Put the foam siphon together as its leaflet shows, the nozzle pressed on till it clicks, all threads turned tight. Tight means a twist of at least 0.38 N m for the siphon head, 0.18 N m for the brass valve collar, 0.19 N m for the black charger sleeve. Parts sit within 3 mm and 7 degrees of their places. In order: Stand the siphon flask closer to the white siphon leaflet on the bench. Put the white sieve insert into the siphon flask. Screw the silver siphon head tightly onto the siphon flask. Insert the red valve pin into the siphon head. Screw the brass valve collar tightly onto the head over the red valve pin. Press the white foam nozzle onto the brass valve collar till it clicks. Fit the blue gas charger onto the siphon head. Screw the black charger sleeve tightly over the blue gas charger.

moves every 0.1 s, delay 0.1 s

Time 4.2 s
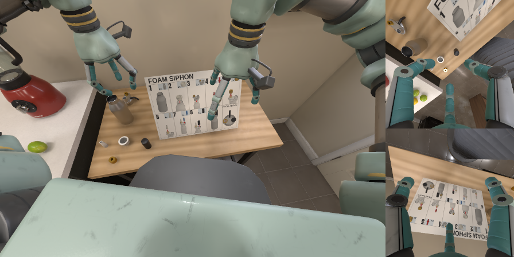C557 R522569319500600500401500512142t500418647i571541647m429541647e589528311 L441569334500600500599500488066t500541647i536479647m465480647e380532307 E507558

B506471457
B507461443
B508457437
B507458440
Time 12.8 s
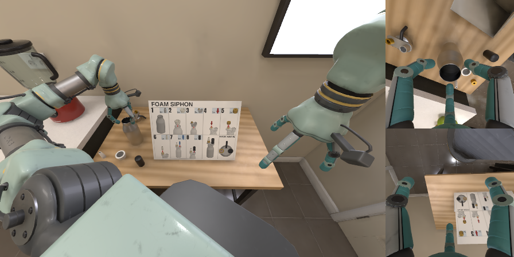C548 R560572297500600500416500554142t500418647i571541647m429541647e617531259 L418610366500600500584500446066t500541647i536479647m465480647e378562309 E533547

hold
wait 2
L500499498t500491500i493504500m508504500
L501500498t500488500i490506500m511506500
Lt500487500i489506500m511506500
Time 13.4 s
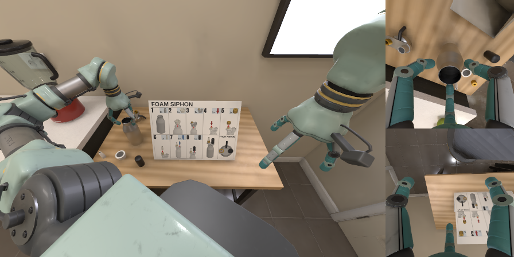C548 R560572297500600500416500554142t500418647i571541647m429541647e617531259 L418611366500600500584500446059t500537647i533481647m467481647e377562309 E533547

Lt500489500i489506500m501501500
Lt500494500i495503500
Lt500495498i495504498m509505497
Lt500489495i486509493m522513491
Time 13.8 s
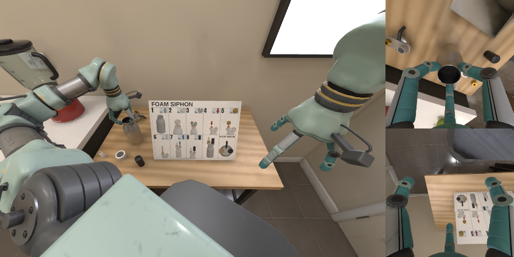C548 R560572297500600500416500554142t500418647i571541647m429541647e617531259 L418612366500600500584500446044t500527648i525485648m470483648e378562309 E533547

L500497499t500486493i482511490m527515488
L500488499i481509491m524513490
L501477498
L503465494t500484493i478509490m525514488
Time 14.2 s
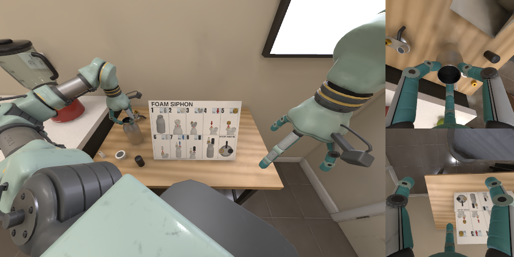C548 R560572297500600500416500554142t500418647i571541647m429541647e617531259 L418611366500600500584500446041t500526646i525487646m473485647e378562309 E533547

L507458487t500482492i475511488m528516486
L516454474t500480491i473512486m530517484
L525452462
L535452451
